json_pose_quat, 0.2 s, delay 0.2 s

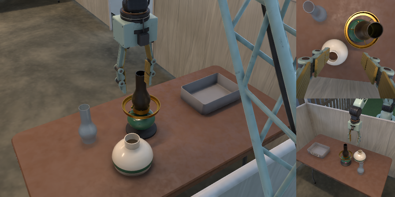R 810 -146 1058, 2 0 -100, 0 -100 0, 88. Camera 69 253 1611, 68 -42 -60, -52 -86 1
{"arm": {"position": [0.810, -0.146, 1.058], "rotation": [0.000, 1.000, 0.002, 0.009], "gripper": 0.088}}

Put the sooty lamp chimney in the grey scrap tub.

{"arm": {"position": [0.875, -0.202, 1.081], "rotation": [0.002, 1.000, 0.002, 0.004]}}
